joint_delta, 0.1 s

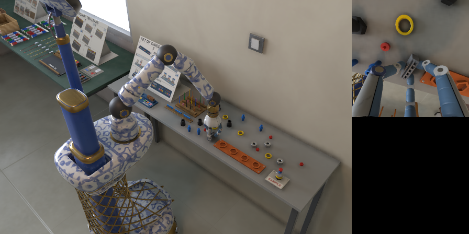R joints 19 44 -24 105 27 37 40, 423 -278 806, -1 1 -100, -15 -99 0, 27, tips 0 -21 147, 19 11 148, -19 11 147. Torso joints 516. Base. Camera -623 -1099 2099, 52 55 -66, 70 -72 -4

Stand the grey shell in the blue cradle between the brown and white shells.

R500500500500500500500493t500504497i494496496m505496497
